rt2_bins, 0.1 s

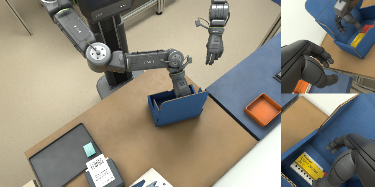R 568 124 90, 3 0 -100, 100 -8 3, 69, tips 13 -2 104, 20 80 106, 5 80 105, -8 34 55, -18 33 49. L 488 299 160, 14 -9 -99, -83 53 -17, 22, tips 13 -22 104, 20 -57 105, 6 -57 106, -8 -34 55, -18 -33 50. Base. Camera 891 -197 938, -45 17 -88, 45 89 -6

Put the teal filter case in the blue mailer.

0 119 118 131 128 123 141 35 128 128 128 128 128 128 128 128 128 128 128 128 128 128 128 128 128 128 128 128 128 185 128 128 128 128 128 128 128 128 128 128 128 128 128 128 128 128 128 128
